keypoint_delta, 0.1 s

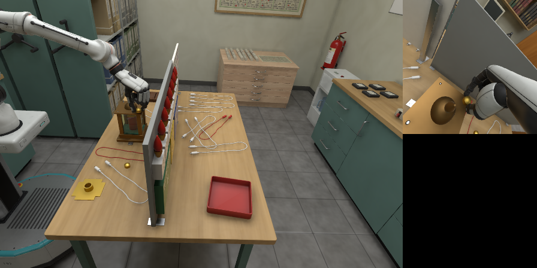R -273 560 997, -2 100 -9, 100 3 1, 4, tips 9 47 177, 33 83 178, 9 62 99, -14 58 88, -31 57 79. Base. Camera 753, 3 57 82, 100 -6 0

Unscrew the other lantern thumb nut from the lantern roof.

R500501500505500499496500499t502516498i501485496m500500499r500500499l500500500 B500500500
